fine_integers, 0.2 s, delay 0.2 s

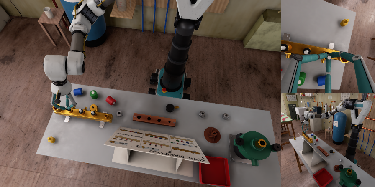R 562 -546 125, 21 -16 -96, -29 -95 10, 6, tips 0 -8 198, 9 5 198, -8 5 198. Base. Camera 825 -108 947, -44 -9 -89, -18 98 -2
56152,-54633,12509,29573,-4263,3575,587,0,-834,19818,919,525,19844,-777,471,19821,0,0,0

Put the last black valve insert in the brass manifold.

56090,-54551,9990,29577,-4262,3567,532,0,539,19324,-898,-584,19056,949,-556,19033,12,11,0
